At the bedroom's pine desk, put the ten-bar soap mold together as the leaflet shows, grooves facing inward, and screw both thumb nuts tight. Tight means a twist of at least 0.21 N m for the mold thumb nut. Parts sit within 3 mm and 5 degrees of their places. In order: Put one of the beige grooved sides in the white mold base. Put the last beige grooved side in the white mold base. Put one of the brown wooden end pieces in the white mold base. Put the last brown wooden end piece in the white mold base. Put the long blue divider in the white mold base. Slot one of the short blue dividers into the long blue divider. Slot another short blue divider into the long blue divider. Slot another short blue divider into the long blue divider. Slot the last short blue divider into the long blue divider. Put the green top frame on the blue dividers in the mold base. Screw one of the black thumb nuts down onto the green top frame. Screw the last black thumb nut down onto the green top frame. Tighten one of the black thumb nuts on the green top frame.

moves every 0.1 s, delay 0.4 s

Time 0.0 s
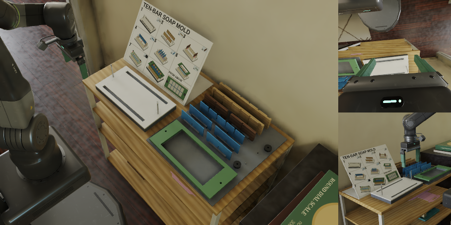C552 R411713471500600500433500574110e389594405

hold
B505499500
B517497499
B533494498
B545491498
R503501501 B549491498
B545492498
B536493499
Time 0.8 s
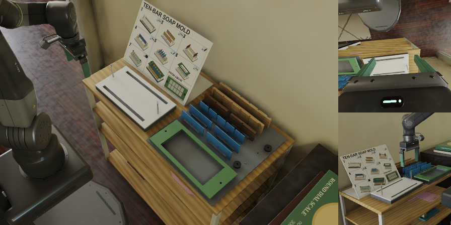C552 R417713475500600500433500574110e395594409

B521496499
hold
hold
hold
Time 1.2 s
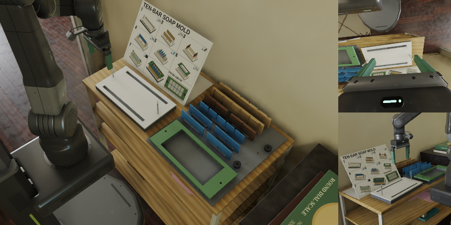C552 R435713486500600500434500575110e412594419

hold
hold
hold
hold
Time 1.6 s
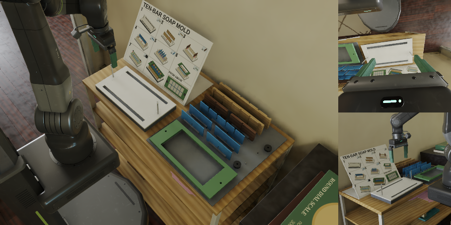C552 R436713486500600500434500575110e413594419

R500501499
R500505500e500506500
R500512500e500513500
R500518499e500518500
R500523499e500520503
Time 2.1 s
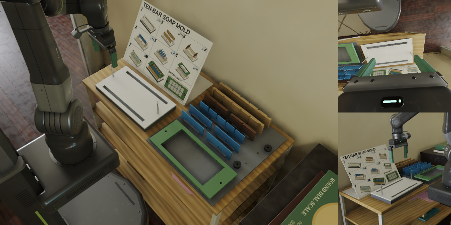C552 R436713486500600500434500575110e413594420

R500525500e500521504
R501522500e500521502
R501519499e500520499
R500519499e500520499
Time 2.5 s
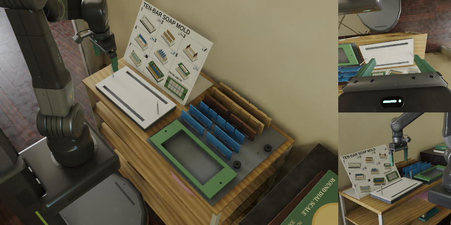C552 R436721486500600500434500575110e413601420

R500520500e500520500
R500519500e500520500
R500519500e500520499
R500520499e500520499
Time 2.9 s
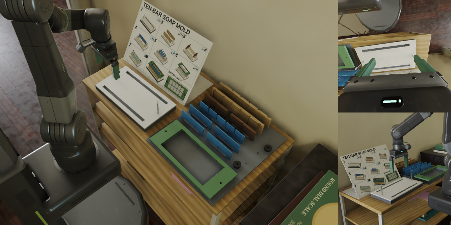C552 R437731486500600500434500575110e413610421

R500521499e500520500
R500519500e500520500
R500518500e500520499
R500515500e500520496
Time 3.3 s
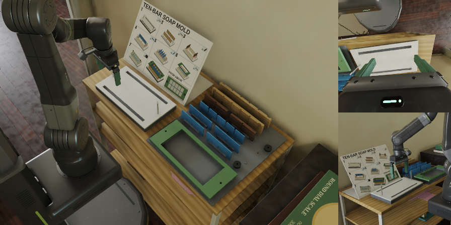C552 R436738486500600500434500575110e413617421

R500509499e500515495
hold
hold
hold
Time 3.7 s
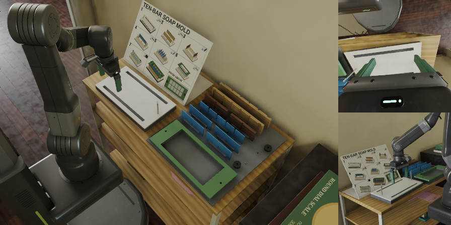C552 R436748486500600500434500575110e413628420

hold
hold
R512500497499496499460
R526500493498491498460
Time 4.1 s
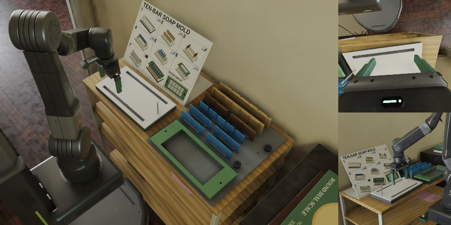C552 R436748486500600500434500575110e413630419

R537500490497488498460
R545500488496485497500
R550499487496483496460
R552499487496482495460
R553499486495482495460
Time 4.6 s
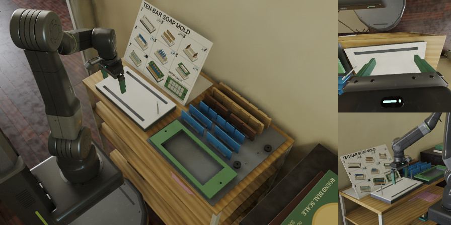C552 R444748484502600498427503569110e415630421

R554499487495482496478
R554499487496482496500
R554499487496482496500
R553499487495482496500
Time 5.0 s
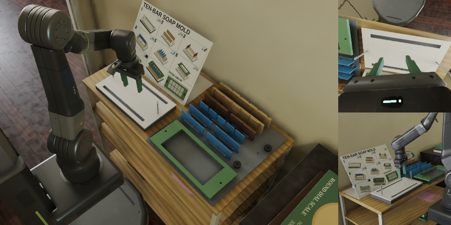C552 R466748479508599493413510547041e420631426

R553499488495482496500
R554498489495481496500
R554498489495481496500
R554499489495482497500
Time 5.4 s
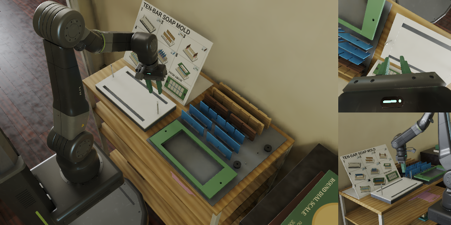C552 R489748473514598490404516521029e429633431

R554499490495482498500
R554498491494482498500
R553498492494482499500
R553498494494482500500
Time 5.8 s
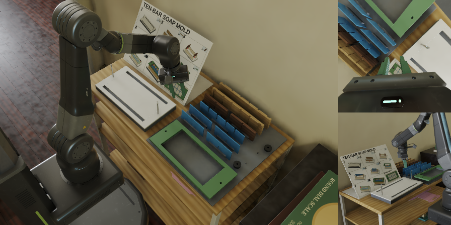C552 R513748468522597488402521492029e440636435

R552499496493482501500
R550499499492483504500
R547500501491485506500
R541503502492487505500
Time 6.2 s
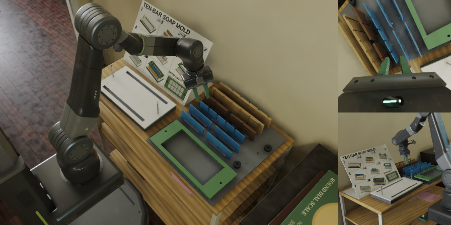C552 R536747464526596486408519465029e454642439

R533507502493489504500
R523511501495493503500
R513513501497496501500
R504508501
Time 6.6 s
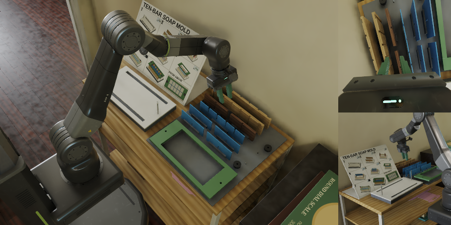C552 R558748464522595480419507442029e469653445

R500502500
R499500500
hold
hold
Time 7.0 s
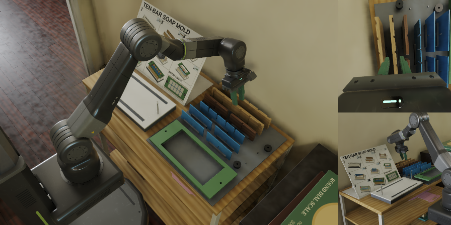C552 R567753465521595476425499434029e476660448

hold
R498498500
hold
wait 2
R498506499
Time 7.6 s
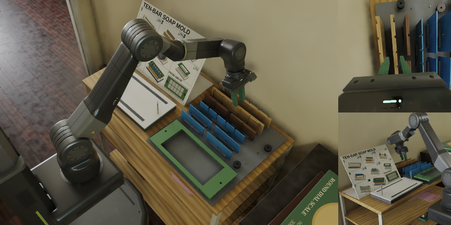C552 R567753465521595476425500434029e476660448

R498513498
R498518499
R499519499
R499515499
R499509499
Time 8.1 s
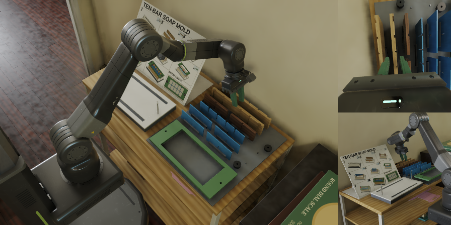C552 R567756465521595476425500434029e477660448

R499504500
hold
hold
R499499500500500501471
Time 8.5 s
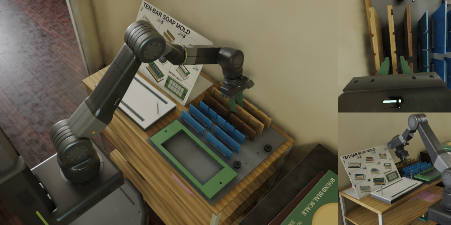C552 R566762464521595476425500434029e479663449

hold
hold
hold
hold
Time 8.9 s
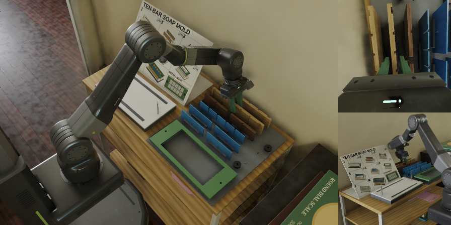C552 R566763464521595476425500434029e479663449

hold
hold
hold
R499488499
